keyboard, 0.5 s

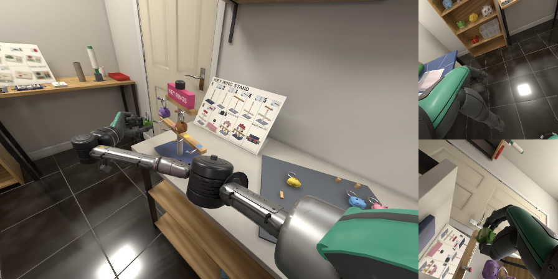R -217 294 494, 74 9 67, -67 -1 74, 30, tips 15 23 124, 23 68 125, 6 68 125, -10 42 58, -22 41 52. L -475 102 -198, 9 98 18, 91 -1 -42, 96, tips 15 12 123, 21 -106 124, 4 -106 125, -13 -107 122, -28 -104 102. Base. Head -31 23. Camera 1220, 7 56 83, 99 -12 0

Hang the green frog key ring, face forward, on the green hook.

R> d1 f25 w14 x15
